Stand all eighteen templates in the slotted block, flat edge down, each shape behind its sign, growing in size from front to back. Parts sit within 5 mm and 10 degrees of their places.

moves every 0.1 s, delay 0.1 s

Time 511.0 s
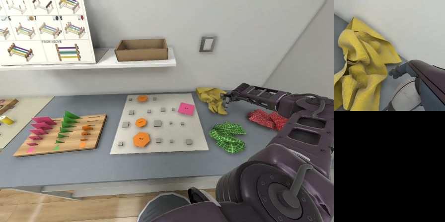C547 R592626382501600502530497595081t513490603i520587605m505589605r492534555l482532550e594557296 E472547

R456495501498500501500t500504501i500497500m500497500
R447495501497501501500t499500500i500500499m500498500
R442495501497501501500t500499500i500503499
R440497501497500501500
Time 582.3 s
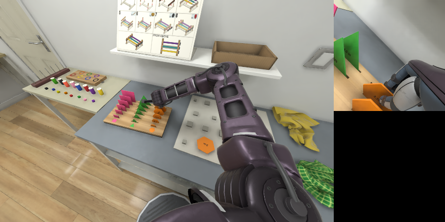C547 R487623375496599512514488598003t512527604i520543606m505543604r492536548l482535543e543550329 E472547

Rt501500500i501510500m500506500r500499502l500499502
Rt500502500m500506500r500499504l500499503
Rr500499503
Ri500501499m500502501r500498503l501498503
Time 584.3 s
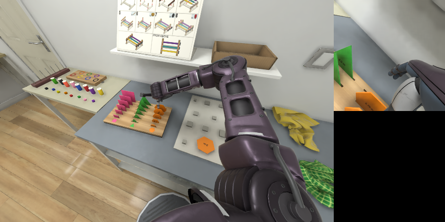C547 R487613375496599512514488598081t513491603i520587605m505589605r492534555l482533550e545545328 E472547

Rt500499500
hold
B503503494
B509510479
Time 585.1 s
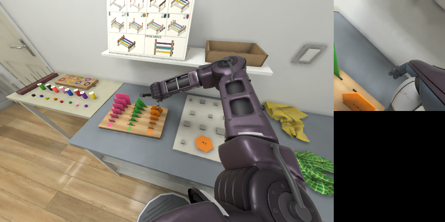C547 R486613375496599512514488598081t513489603i520588605m505590605r492534555l482533550e544545328 E472547

B517517463
B508509481
B504506486
B507512475
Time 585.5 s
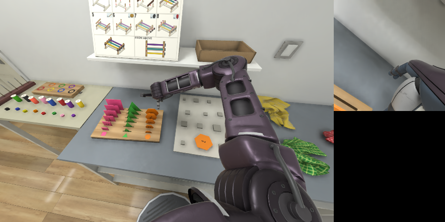C547 R487614375496599512514489598081t513489603i520588605m505590605r492534555l482533550e546545327 E472547

B514523456
B519530445
B520530444
B517525452
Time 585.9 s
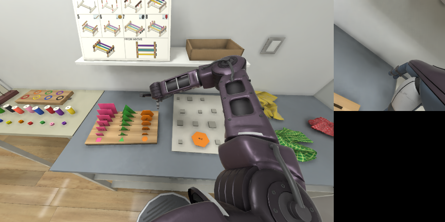C547 R486613375496599512514488598081t513489603i520588605m505590605r492534555l482533550e544545328 E472547

R503500501500500500500 B511517468
B505509484
B503509484
B505517470
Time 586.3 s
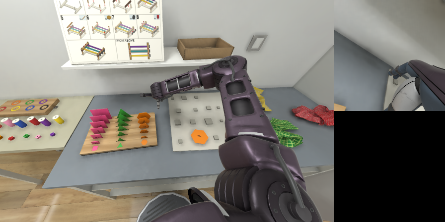C547 R487614375496599512514488598081t513489603i520588605m505590605r492534555l482533550e546545328 E472547

B510528452
B513533444
R497499498 B513533445
B510527455
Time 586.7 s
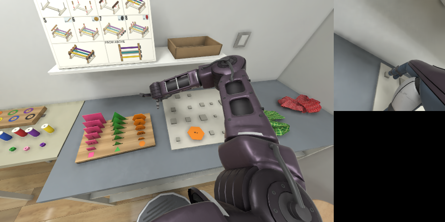C547 R486613375496599512514488598081t513489603i520588605m505590605r492534555l482533550e544545328 E472547

B505516473
B502508486
B501511482
B503521465
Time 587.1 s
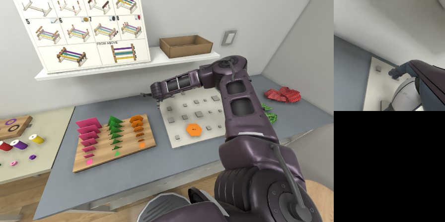C547 R487613375496599512514488598081t513489603i520588605m505590605r492534555l482533550e546545328 E472547

B505532449
B506536442
B505534447
B503524461
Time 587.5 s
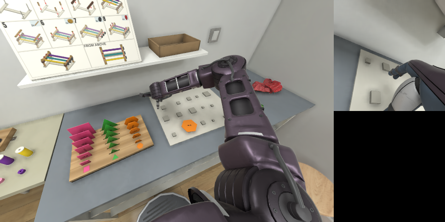C547 R486613375496599512514488598081t513489603i520588605m505590605r492534555l482533550e544544328 E472547

B501512480
hold
hold
hold
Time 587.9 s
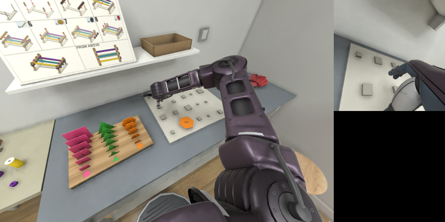C547 R487613375496599512514488598081t513489603i520588605m505590605r492534555l482533550e546545328 E472547

hold
hold
hold
hold
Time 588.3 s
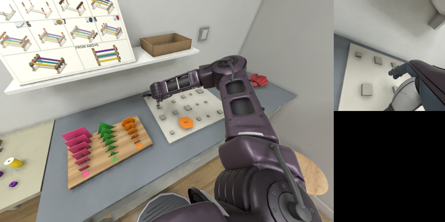C547 R487613375496599512514488598081t513489603i520588605m505590605r492534555l482533550e545545328 E472547

hold
hold
R500499498
R506501495500498500500
R513504491499496500500
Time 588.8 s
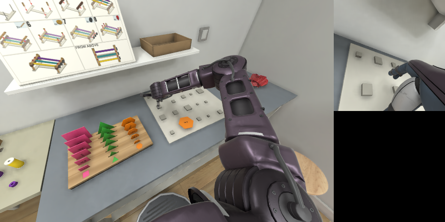C547 R487613375496599512514488598081t513489603i520588605m505590605r492534555l482533550e545545328 E472547

R524508485498493499500
R532511480497491499500e542508488
R540513476497489498500e550514483
R545515474497487498500e556519476
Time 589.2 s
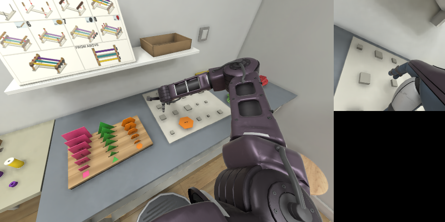C547 R495616370496599510505491599081t513489603i520588605m505590605r492534555l482533550e556546325 E472547

R547516473497487498500e557519470
R545516472497487498500
R542515474497488498500e546515465
R536514478498489498500
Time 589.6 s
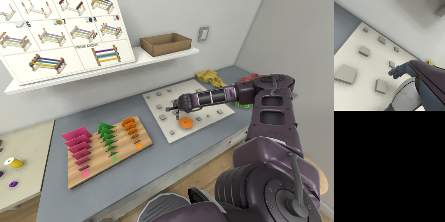C547 R513623359497600505487495599081t513489603i520588605m505590605r492534555l482533550e577553314 E472547

R527512484498492498500
R517508489499495499500
R508505494499498499500
hold
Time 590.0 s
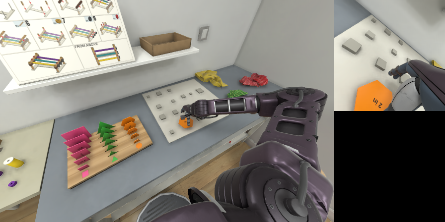C547 R525627353499600503475497597081t513489603i520588605m505590605r492534555l482533550e588556304 E472547

hold
hold
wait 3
R500505499
R500511498
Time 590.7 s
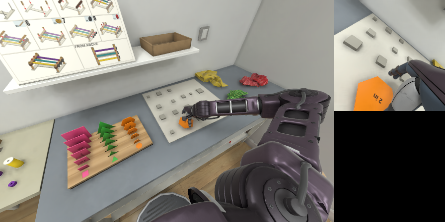C547 R526627352500600502475498597081t513489603i520588605m505590605r492534555l482533550e589556304 E472547

R500515497
R499514497
R499510498
R500506499500501500500
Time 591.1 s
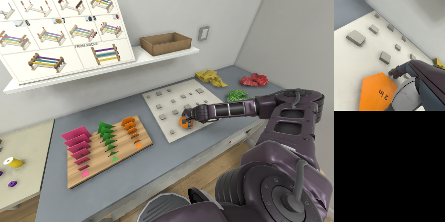C547 R526632351500600502475498597081t513489603i520588605m505590605r492534555l482533550e588557305 E472547

hold
hold
hold
R498499499t500510501i500495500m500494500
hold
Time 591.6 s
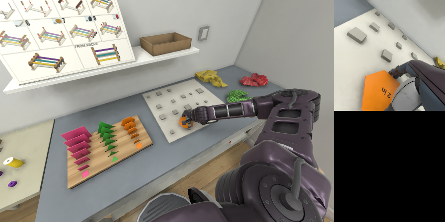C547 R526634351500600502476498597081t513490603i520588605m505590605r492534555l482533550e587557305 E472547

Rt500505501i500498500m500494500
Rt500505501i500501500m500499500
Rt500509502i500498501m500496501r500500499l500500499
Rt500513502i500497501r500500497l501500498
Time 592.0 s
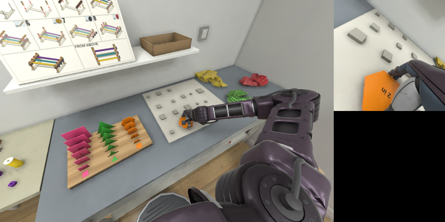C547 R526634351499600502476498597081t513493604i520586605m505586605r492534555l482533550e587557305 E472547

Rm500495501
R499499499t500510501i499495501l501500498
R500497499m500494500r500500498l500500498
R500494499
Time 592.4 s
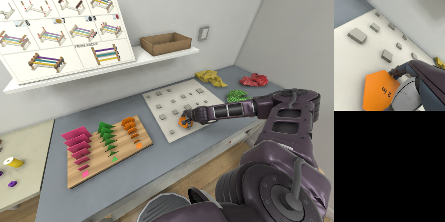C547 R526634351500600502476498597079t513495604i520587605m505587605r492534552l483533547e587557305 E472547

R500491499e505502493
R499488499i500494502r500500498l500501498
R500486499
R499487500
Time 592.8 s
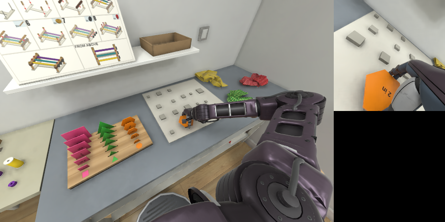C547 R526630351500600502476498597079t513495604i520588605m505587605r492534550l482533545e589558304 E472547

R499492500500499500500
Rt499508502r499501499l500501499
hold
hold
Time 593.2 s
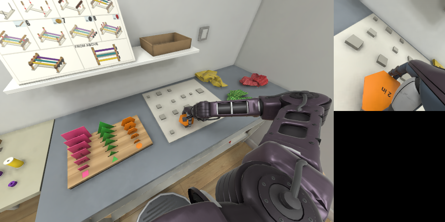C547 R526627351499600502475498597080t513494604i520586605m505586605r492534549l482534544e590557303 E472547

hold
hold
R495499499500503500500
R490497498500506500500
R482495496499511500500
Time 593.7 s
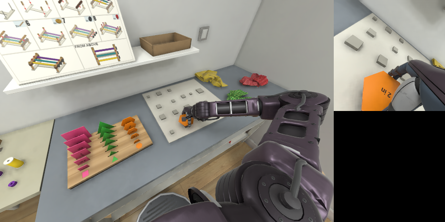C547 R525627351499600502477498597080t512494604i520586605m505586605r491535549l482535544e589557303 E472547

R476494494499514501500
R471493493499517501500
R469493492499519501500
R467493491499520502500e462496529
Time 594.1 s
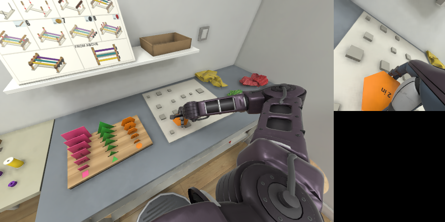C547 R516625349498600501498499600080t512494604i520586605m505586605r491535549l482535544e581557311 E472547

R467495489499520502500t501510501i500496501r500501499
R468497487499520502500
R470498486499520502500e435456526
R472497486499521501500e430453519
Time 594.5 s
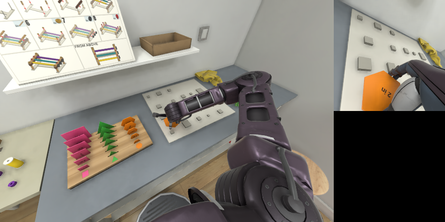C547 R503624344495600500525501597079t513494604i520586605m505586605r491535548l482535544e564553322 E472547

R473498483499521501500e436467511
R474499480500520502500e441478505
R475500478500520502500e446485502
R475502476500520502500e447488498
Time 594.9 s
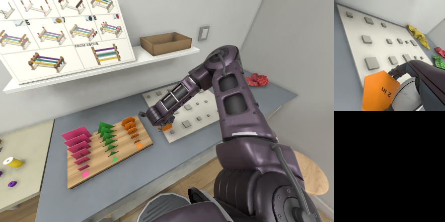C547 R493623338493600501551502586079t513494604i520586605m505586605r491535548l482535544e538538328 E472547

R475504475499520502500e447490494
R476506474500520502500e448492491
R477508473500520502500e451495489
R480510474500519502500e456499488
